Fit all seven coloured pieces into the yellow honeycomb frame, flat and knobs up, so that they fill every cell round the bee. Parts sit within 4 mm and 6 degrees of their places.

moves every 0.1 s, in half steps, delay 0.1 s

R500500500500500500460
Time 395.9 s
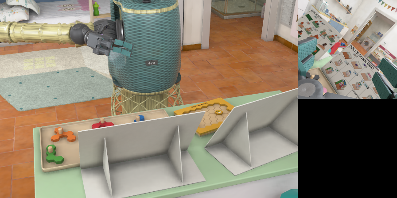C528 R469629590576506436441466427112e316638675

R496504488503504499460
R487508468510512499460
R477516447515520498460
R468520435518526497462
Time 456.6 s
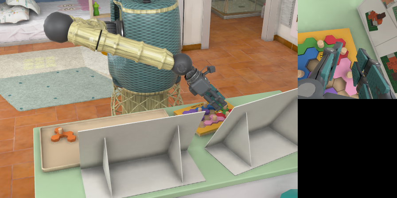C528 R564686592568573498498500400032e411606600

R432496488502538501500e479418551
R434498489501538503500e471452538
R432500488501540503500e457486523
R432502488501540503500
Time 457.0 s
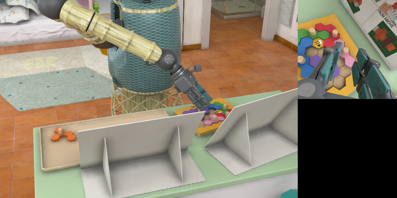C528 R549685590565573479469500405032e404589610

R433500486500538500500
R435500487500538500500
R432502488501540503500
R432502488501540503500
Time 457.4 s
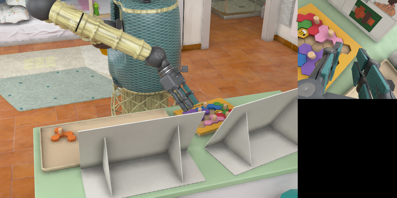C528 R533685586556573461443500418032e393592613

R434500489499538502500
R431500489499538502500
R431500489502540501500
R432500488502540501500
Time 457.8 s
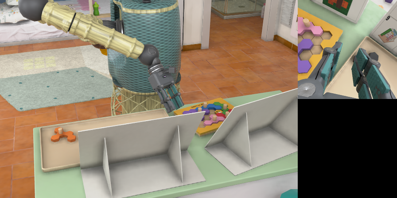C528 R518685584542573446422500438031e385593616

R432500488501540503500
R432502488501540503500
R431500489501540503500
R431500489501538503500
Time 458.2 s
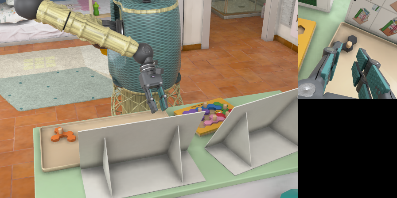C528 R503685581525574437407500464032e380593620

R431500489501538503500
R431502489502540501500
R431500489500540500500
R429500488501540503500
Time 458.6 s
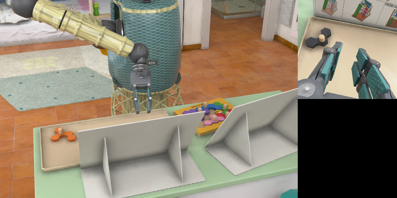C528 R488685579506574433400500492032e376592623

R429500488501540503500e488504507
R431500489501540503500
R430502491501540503500
R432500492502540501500
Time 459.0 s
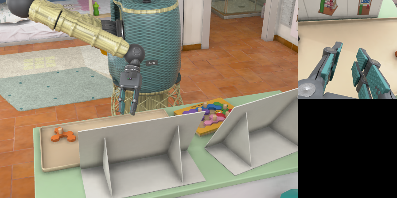C528 R472685576486574434402500521032e372592625

R433500490502540501500
R430500491502540501500
R430500491501540503500
R432500492501538503500
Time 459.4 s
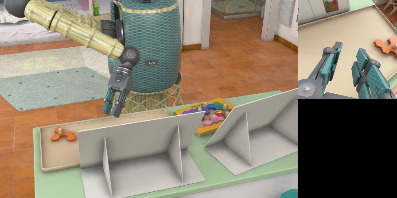C528 R457685574467574441413501549032e368593628

R433500490502538501500
R430500491502540501500
R432500492502540501500e480514506
R432500492502540501500e480516506
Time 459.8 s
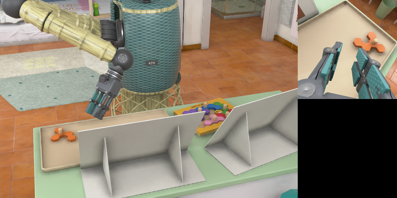C528 R441685572452574453431500572032e364594630

R432502492502538501500e481514507
R434502491499538502500e483514508
R434504491499538502500
R434506491502538501500
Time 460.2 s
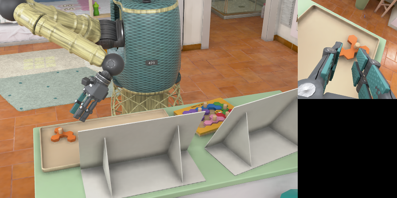C528 R426686570440574470455500589032e359598632

R436510492500536500500e499488509
R444514495499534502500e506480506
R462516497499528502500e507496497
R478522498500520500500
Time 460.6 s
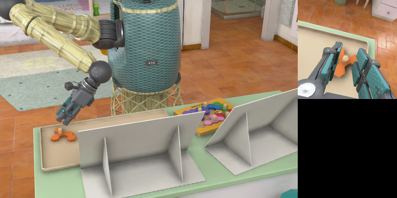C528 R412688568434574487481500598032e357597634

R489514498
hold
R503498502
hold
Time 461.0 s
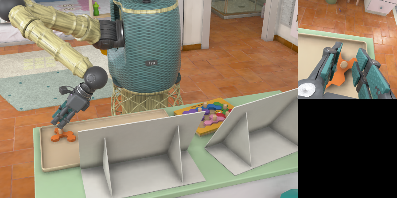C528 R409691568433574493490500599032e357598633

hold
hold
R496516500
R488532500
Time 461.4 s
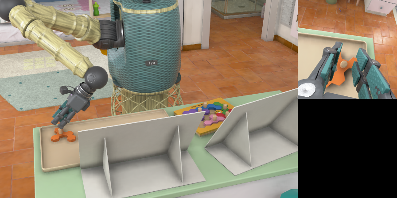C528 R409691568433574493490500599032e357598633

R487534499
R490526501
R497512501500502500500
hold
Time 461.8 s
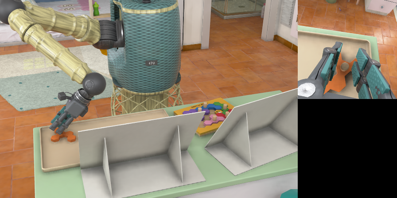C528 R406698567433574493490500599032e356601632

hold
hold
R500500500500500500483
hold
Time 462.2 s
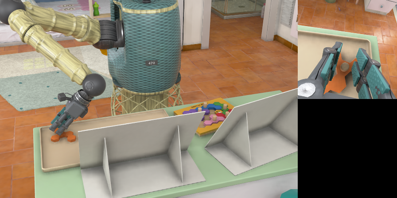C528 R406698567433574494491500600032e357601632

hold
hold
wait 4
R502486501
R503466502
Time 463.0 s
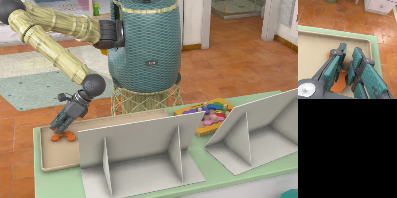C528 R406699567433574494491499600015e357602632

R515450502500490500500
R536446504500476500500
R552452504500466500500
R562466506500462500500e512480503
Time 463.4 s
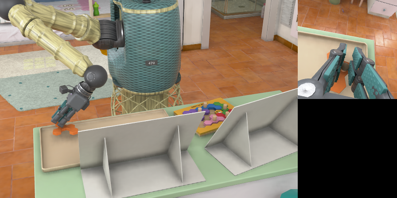C528 R410689568434574488482500598015e357597635

R569478506500462500500e518484495
R573488508502464501500e523482491
R575492509500462500500
R573496508500462500500
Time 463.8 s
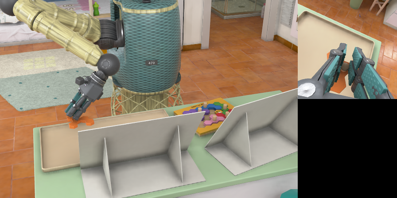C528 R425684569440574470455499589015e361592634

R574498507500462500500
R574500507500462500500
R575500509500462500500
R575498509501462498500
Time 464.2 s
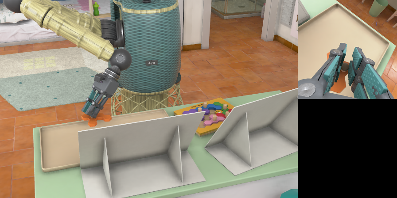C528 R441683571450574454431499572015e367589632

R575500509501462498500
R574500507499462497500
R573500508501462498500e515502488
R575500509500462500500
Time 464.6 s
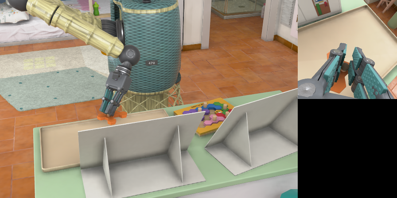C528 R457683573466574442413499550015e372587629

R576500508498462499500
R575500509501462498500
R575500509501462498500
R575500509501462498500
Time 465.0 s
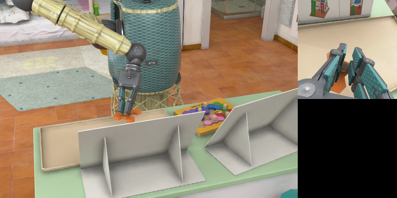C528 R474683575484574434403499523015e377586626

R575500509501462498500
R575500509499462497500
R575500509500462500500
R576500508500462500500
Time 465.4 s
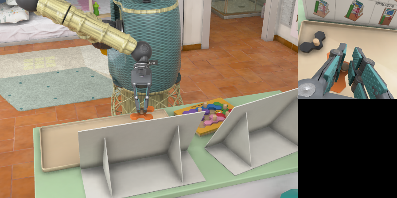C528 R490683578503574433400499494015e382586623

R576500508501462498500
R573500508501462498500
R573498508499460497500
R575498509499460497500
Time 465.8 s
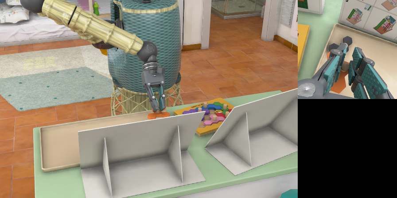C528 R507683580522574436406499466015e387586620

R573500511501462498500
R575500509501462498500
R575500509501462498500
R573502508500462500500
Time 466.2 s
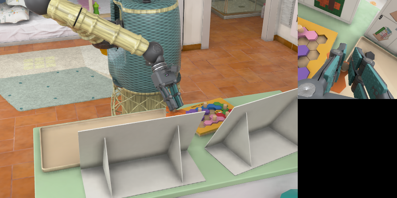C528 R523683583540574446420499440015e393587616

R572502510500462500500
R573504511501462498500
R568506508499464497500
R561510505499466497500e535510482
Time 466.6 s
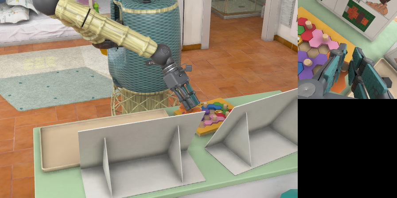C528 R539684585553574459440499420015e402587613

R544516505501474498500
R525522502501484498500
R512518500500492500500
R504508500
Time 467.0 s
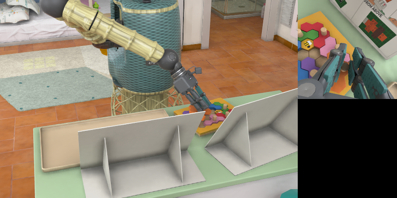C528 R549688587561574471457499410015e408589610

hold
hold
hold
R499510497
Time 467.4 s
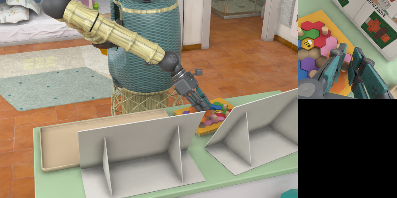C528 R550689587561574471458499409015e409589609

R499520497
R500524500
R502520501
R502518501
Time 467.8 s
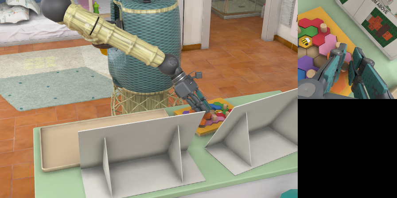C528 R550692586561574471458499409015e409592607

R500516500
R500514500
R500510500
R500506500
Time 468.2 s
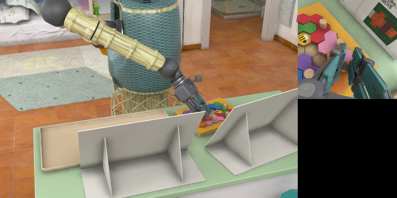C528 R550696586561574471458499409015e410596605

hold
hold
R500500500500500500516
hold
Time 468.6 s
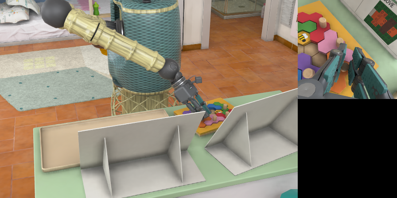C528 R550697586561574471458499409015e410597605

hold
hold
hold
hold
R499496502
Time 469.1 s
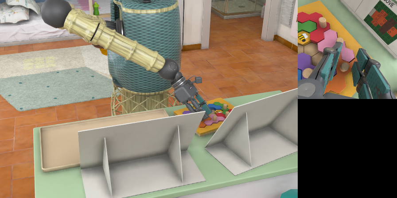C528 R550697586561574471458499409031e409597605

R496478500
R493460496500504500500
R486464491500516500500
R481478488502530501500
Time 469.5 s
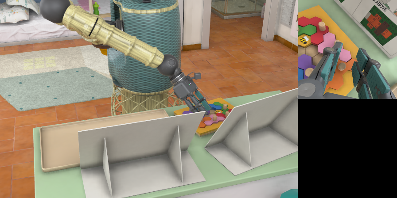C528 R549691585560573469455499411032e408593607

R476490485502536501500
R476492485501538503500
R476492485501538503500
R475496484501538503500
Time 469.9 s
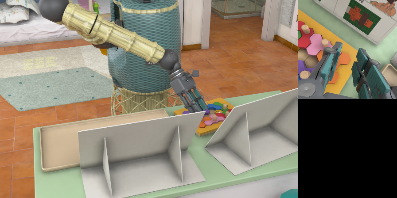C528 R543688582549575455433500426032e407592608

R475498484502538501500
R474496486502538501500
R474496486501538503500
R474498486501538503500
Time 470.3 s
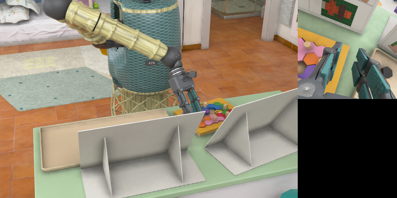C528 R537688579534576444415500448032e410590608

R475498484502538501500
R473498483502538501500
R472500485501538503500
R474500486501538503500
